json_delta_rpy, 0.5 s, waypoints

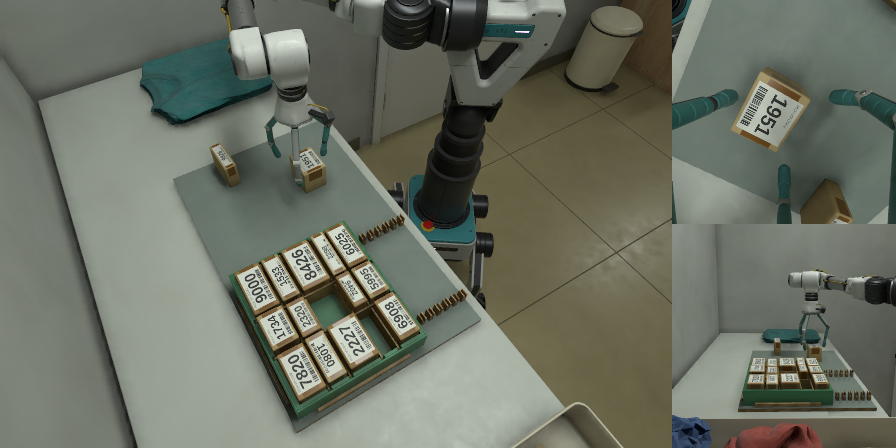R 276 -430 84, 0 0 -100, 60 -80 0, 109, tips 0 -61 199, 52 31 200, -52 31 200. Base. Camera 999 -275 875, -57 -6 -82, -9 100 -1

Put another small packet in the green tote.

{"arm": {"position": {"x": 0.6, "y": -0.2, "z": -1.5}, "rotation": {"roll": 0.0, "pitch": -0.1, "yaw": 0.0}, "grip": 0.39, "thumb": {"thumb_x": 0.0, "thumb_y": 14.0, "thumb_z": 0.0}, "index": {"index_x": -21.0, "index_y": -13.0, "index_z": 0.0}, "middle": {"middle_x": 21.0, "middle_y": -12.0, "middle_z": 0.0}}, "base": {"forward": 0.1, "left": 0.0, "turn_left": 0.0}}
